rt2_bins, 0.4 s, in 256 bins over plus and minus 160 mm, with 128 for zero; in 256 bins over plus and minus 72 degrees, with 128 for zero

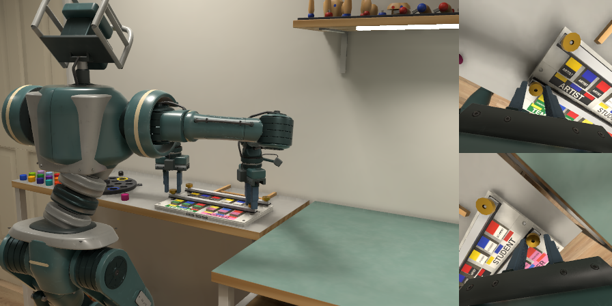R 345 -383 54, 0 -1 -100, -71 -70 0, 34. L 392 -70 54, 0 0 -100, 22 -98 0, 33. Base. Camera -1063 -906 514, 90 38 -19, 39 -92 1

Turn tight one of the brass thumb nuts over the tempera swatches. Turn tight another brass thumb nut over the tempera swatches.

0 127 128 128 128 128 202 254 128 128 128 128 128 202 254 128 128 128
